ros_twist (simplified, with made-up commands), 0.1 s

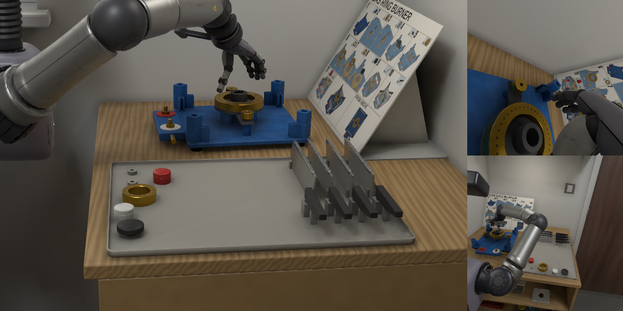R 512 57 101, 3 -1 -100, 67 74 2, 81, tips 12 -24 96, 18 103 96, 3 103 98, -11 103 94. Base. Camera 295 -1520 549, 12 93 -36, 99 -13 2

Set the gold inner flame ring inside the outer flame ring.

twist: {linear: {x: -0.012, y: 0.003, z: 0.007}, angular: {x: 0.00, y: 0.00, z: 0.00}}
gripper: {position: 0.081}
thumb: {thumb_x: 0.000, thumb_y: 0.000, thumb_z: 0.000}
index: {index_x: 0.000, index_y: 0.000, index_z: 0.000}
middle: {middle_x: 0.000, middle_y: 0.000, middle_z: 0.000}
ring: {ring_x: 0.000, ring_y: 0.000, ring_z: 0.000}
cmd_vel: {linear: {x: -0.182, y: 0.036}, angular: {z: -0.01}}
